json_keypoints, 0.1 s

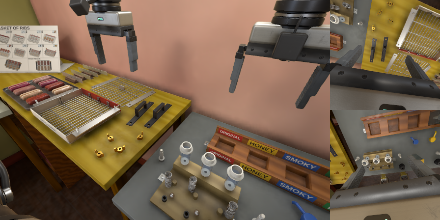R 450 4 1093, 0 0 -100, 0 -100 0, 110. L 414 371 1105, 0 0 -100, 0 100 0, 110. Base. Head 30 35. Camera 117 44 1239, 71 41 -57, 50 -87 0
{"right": {"points": [449.9, 3.7, 1212.6, 449.7, 68.9, 1092.8, 449.7, -61.1, 1092.5]}, "left": {"points": [414.4, 370.7, 1225.4, 414.0, 435.9, 1105.5, 414.1, 305.9, 1105.3]}, "base": [0.0, 0.0, 0.000], "head": [0.524, 0.612]}

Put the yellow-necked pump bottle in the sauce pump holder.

{"right": {"points": [448.7, 5.5, 1212.7, 448.8, 70.5, 1092.7, 448.7, -59.5, 1092.7]}, "left": {"points": [412.7, 371.8, 1226.1, 412.6, 436.8, 1106.1, 412.8, 306.8, 1106.0]}, "base": [6.8, -0.3, -0.021]}
